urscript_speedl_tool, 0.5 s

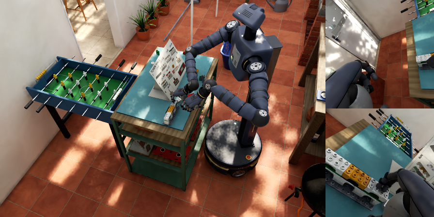R 13 1456 1304, -1 100 0, -92 -1 40, 57, tips 15 11 124, 24 82 126, 6 82 125, -10 41 65, -22 39 59. L 85 1253 1061, 0 100 0, 99 0 14, 35, tips 15 -12 111, 15 -81 112, 6 -43 74, -10 -40 66, -21 -39 59. Base. Camera 2437, -5 76 65, 100 7 0

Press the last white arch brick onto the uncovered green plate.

speedl(in_tool([-0.001, -0.002, 0.026, 0.00, 0.00, 0.00]), a=5) # right
rq_move(105) # right
set_thumb([0.000, 0.000, 0.000]) # right
set_index([0.000, 0.000, 0.000]) # right
set_middle([0.002, -0.001, 0.001]) # right
set_ring([0.000, -0.002, 0.001]) # right
set_little([0.000, 0.000, 0.000]) # right
speedl(in_tool([0.000, 0.000, 0.000, 0.00, 0.00, 0.00]), a=5) # left
rq_move(160) # left
set_thumb([0.000, 0.000, 0.000]) # left
set_index([0.000, 0.000, 0.000]) # left
set_middle([0.000, 0.000, 0.000]) # left
set_ring([0.000, 0.000, 0.000]) # left
set_little([0.000, 0.000, 0.000]) # left
set_base([0.000, 0.000, 0.000])
